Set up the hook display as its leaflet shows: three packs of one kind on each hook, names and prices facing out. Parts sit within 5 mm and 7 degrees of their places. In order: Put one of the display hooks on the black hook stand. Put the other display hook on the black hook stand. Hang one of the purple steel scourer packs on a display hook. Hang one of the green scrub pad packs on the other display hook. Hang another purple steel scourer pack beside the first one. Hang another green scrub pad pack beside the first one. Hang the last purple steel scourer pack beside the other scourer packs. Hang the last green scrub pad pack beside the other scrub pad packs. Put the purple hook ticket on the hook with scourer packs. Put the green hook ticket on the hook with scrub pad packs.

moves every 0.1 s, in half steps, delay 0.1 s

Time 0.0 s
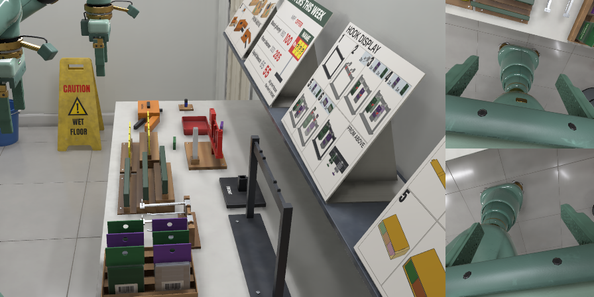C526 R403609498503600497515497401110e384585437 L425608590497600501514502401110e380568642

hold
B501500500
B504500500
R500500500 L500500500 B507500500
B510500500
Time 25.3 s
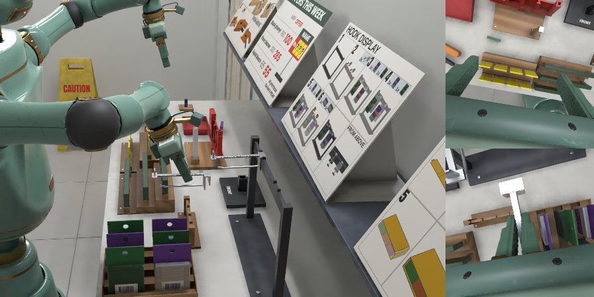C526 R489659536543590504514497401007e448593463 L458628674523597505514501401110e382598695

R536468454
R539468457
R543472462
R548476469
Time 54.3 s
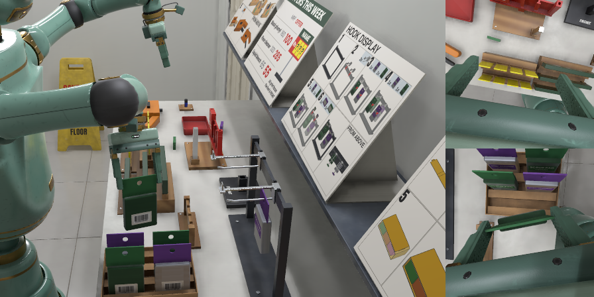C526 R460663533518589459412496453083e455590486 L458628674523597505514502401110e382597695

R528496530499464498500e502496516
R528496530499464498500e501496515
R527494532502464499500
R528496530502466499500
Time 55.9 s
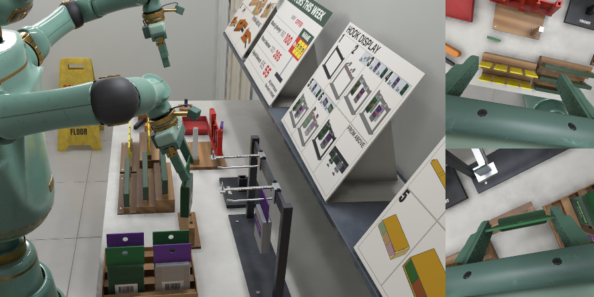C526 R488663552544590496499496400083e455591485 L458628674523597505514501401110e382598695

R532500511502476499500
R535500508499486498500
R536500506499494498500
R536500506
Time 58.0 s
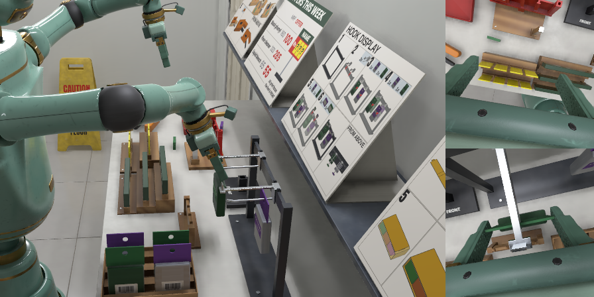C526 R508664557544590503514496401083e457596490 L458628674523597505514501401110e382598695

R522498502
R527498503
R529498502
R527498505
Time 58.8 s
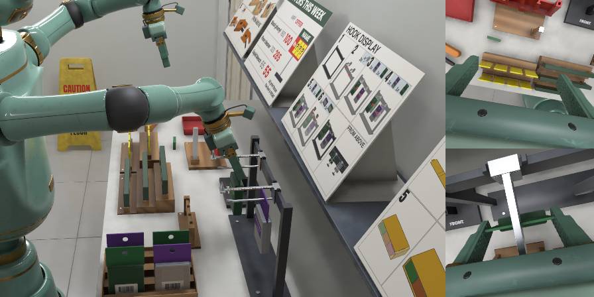C526 R520664558544590503515496401083e458599497 L458628674523597505514501401110e382598695

R527498505
R525500503
R516500503
R508500499
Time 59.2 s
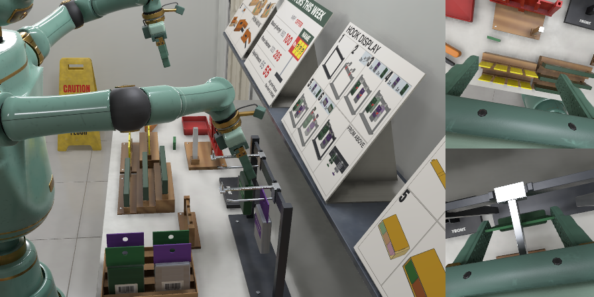C526 R526664559544590503515496401083e459601501 L458628674523597505514501401110e382598695

R504502499
hold
hold
hold
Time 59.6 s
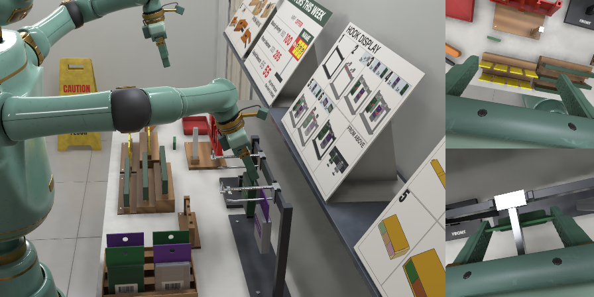C526 R527665559545589503515496401083e459601501 L458628674523597505514501401110e382598695

R499500498
R500502500
R500502500
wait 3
R499500498500500500514
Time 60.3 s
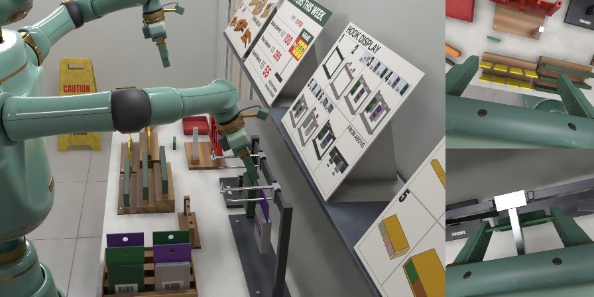C526 R527665559545589503515496401083e459601501 L458628674523597505514501401110e382598695

R499500498500500500510
hold
hold
hold
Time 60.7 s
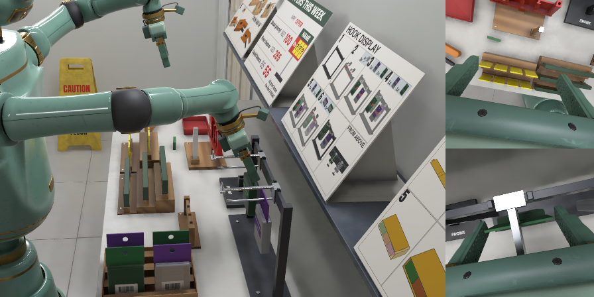C526 R527665559545589503515496401093e459601501 L458628674523597505514501401110e382598695

hold
hold
R496492500
R489482500
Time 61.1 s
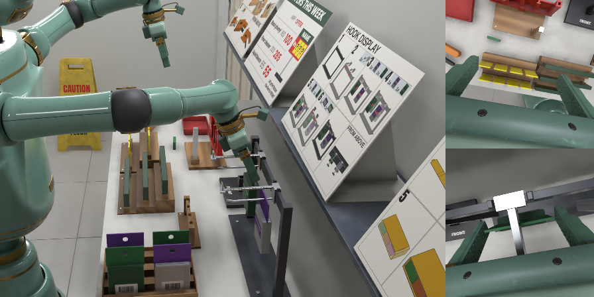C526 R527665559545589503514496401093e459601501 L458628674523597505514501401110e382598695

R483468500
R478458498
R473452495
R472450493500502500500
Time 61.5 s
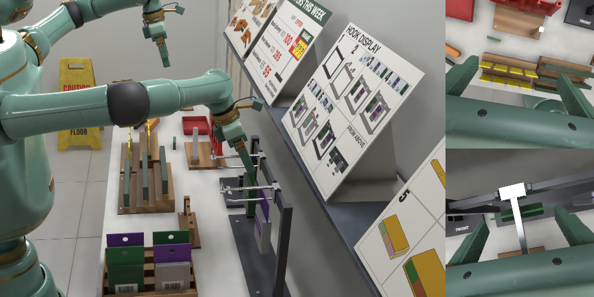C526 R522656559545589503515496401093e458595497 L458628674523597505514501401110e382598695

R468452489501506502500
R463460486501508502500
R460472479500516500500
R456484469500524500500e492482473
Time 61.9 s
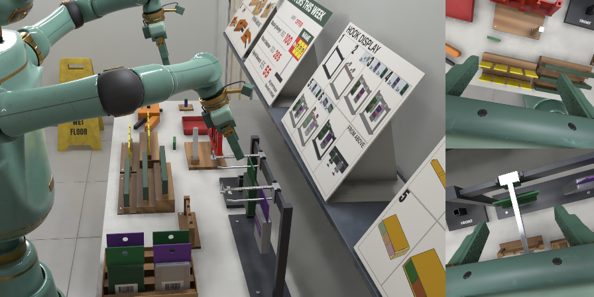C526 R515648556545589500507497400093e455588492 L458628674523597505514501401110e382598695

R454494462501530502500
R450498459499534503500
R450502457498536501500
R448502458498536501500
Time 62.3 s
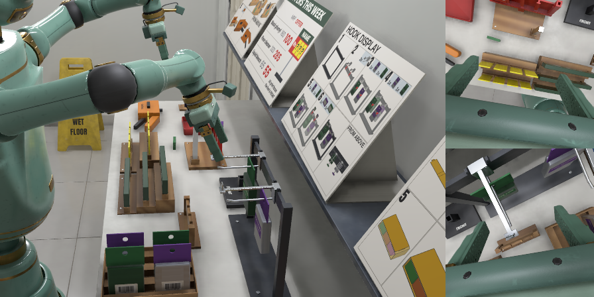C526 R504647547544589490483497402093e453584486 L458628674523597505514501401110e382598695

R448502458500536500500
R448504458501536502500
R448504458499536503500
R449502455499536503500
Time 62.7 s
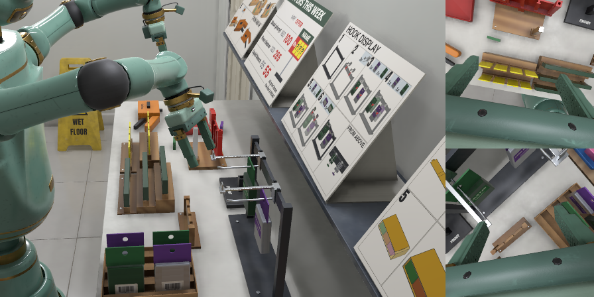C526 R493648538539589479458497409093e451581481 L458628674523597505514501401110e382598695

R447502456498536501500
R443502455498536501500
R446502458500536500500
R448502460501536502500
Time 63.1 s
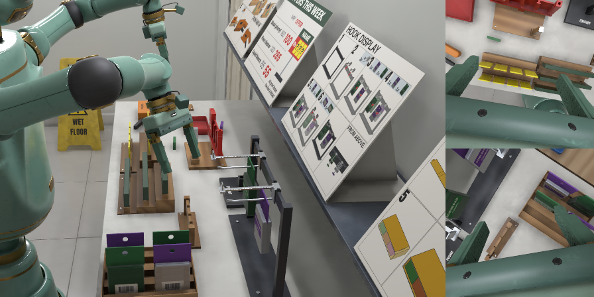C526 R481648529533589469435497424093e448579476 L458628674523597505514501401110e382598695

R449506461499534503500
R452512463498534501500
R452522463500534500500
R454532464501532502500
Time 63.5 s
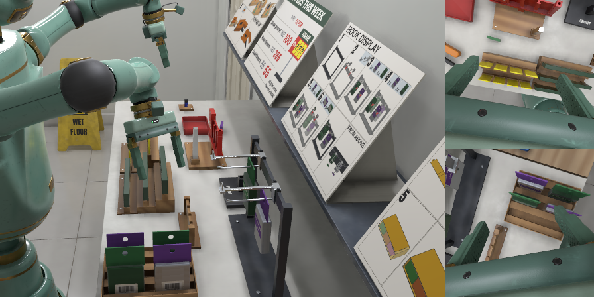C526 R470651521524589462418497443093e447580471 L458628674523597505514501401110e382598695

R455542466499532503500e506534483
R456546469498532501500
R458548473500530500500
R460548472500530500500
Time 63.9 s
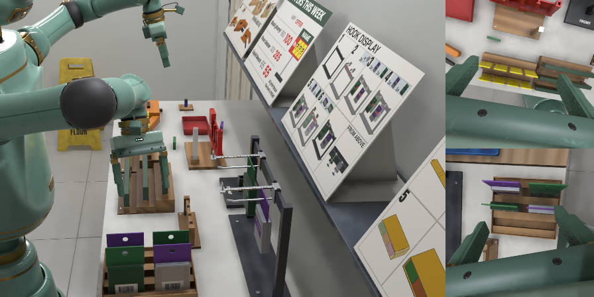C526 R461661514514589457407497464093e448588467 L458628674523597505514501401110e382598695

R462546472500528500500
R467542474501526502500
R475536479501520502500
R484530485500514500500
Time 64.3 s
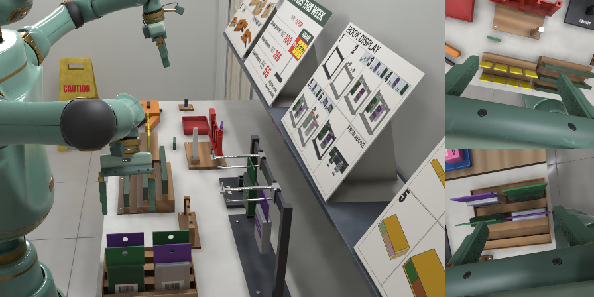C526 R454670509505590456402496482093e448595464 L458628674523597505514501401110e382598695

R490524491
R495518498500502500500
R497516499
R500516500
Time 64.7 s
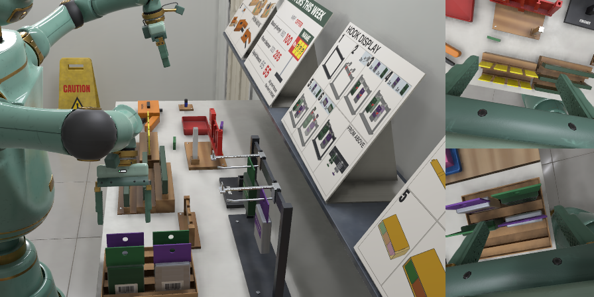C526 R452675508503590456401497486093e448598463 L458628674523597505514501401110e382598695

R500516500
R500512500
R499510498
R497506499
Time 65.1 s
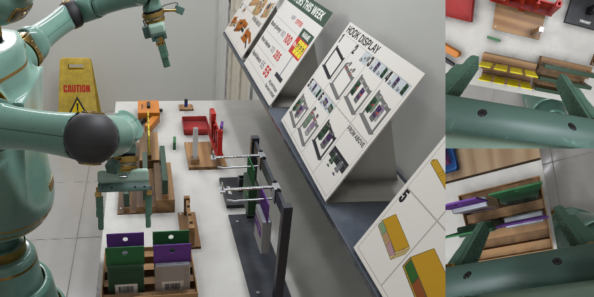C526 R453678508503590456401496485093e449600463 L458628674523597505514501401110e382598695

R498502501
hold
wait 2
R498506501
R498512501
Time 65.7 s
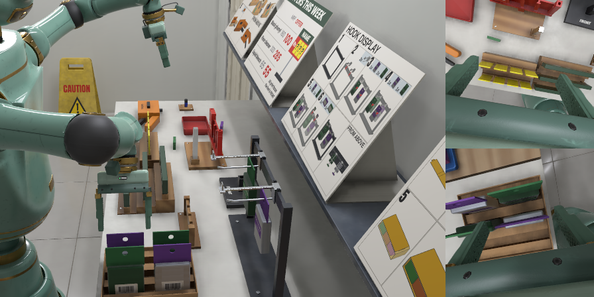C526 R452678508503590456401497485093e449601464 L458628674523597505514501401110e382598695

R498518501
R499524498
R499526498
R498526501
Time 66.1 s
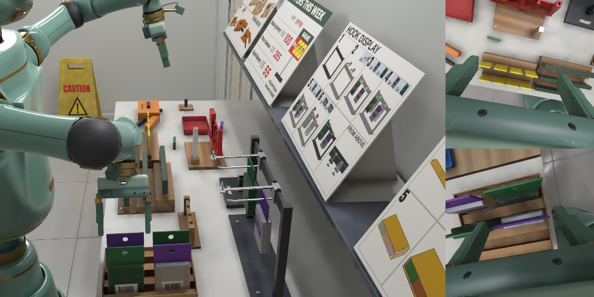C526 R452683508503590456401496485093e450604465 L458628674523597505514501401110e382598695

R498522501
R500514500
R500506500
hold
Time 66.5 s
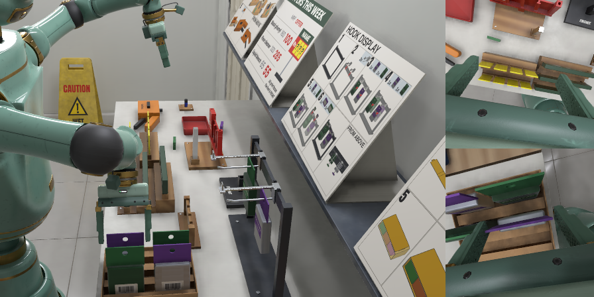C526 R452687508503589455401496486093e451606465 L458628674523597505514501401110e382598695

hold
hold
R500498500500500500496
hold
R499500498500500500496
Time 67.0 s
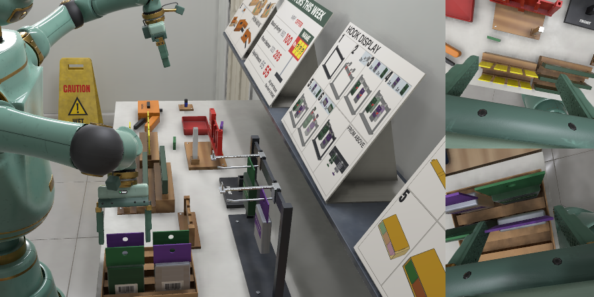C526 R452687508503590456401496485089e451606465 L458628674523597505514501401110e382598695

R499500498500500500496
R498500501500500500496
R498498501500500500496
R500498500500500500496
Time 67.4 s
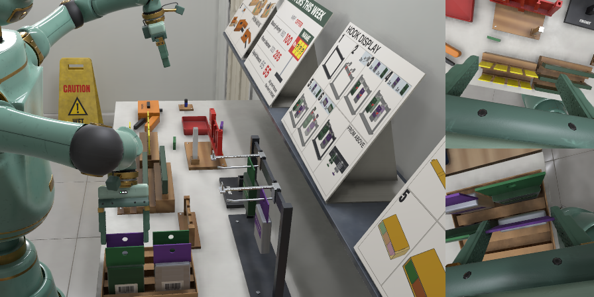C526 R452687508503589456401496485084e451606465 L458628674523597505514501401110e382598695

hold
R500500500500500500496
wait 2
R497500499500500500505
hold
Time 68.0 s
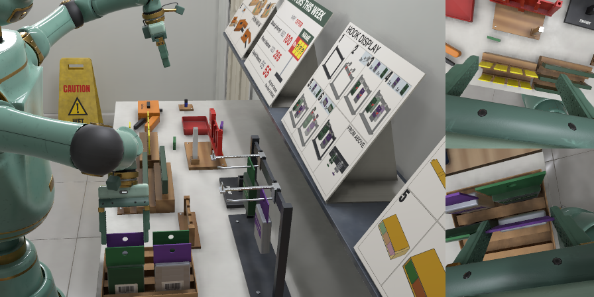C526 R452687508503590456401496485083e451606465 L458628674523597505514501401110e382598695

R497496499
R500490500
R500482500
R501474502
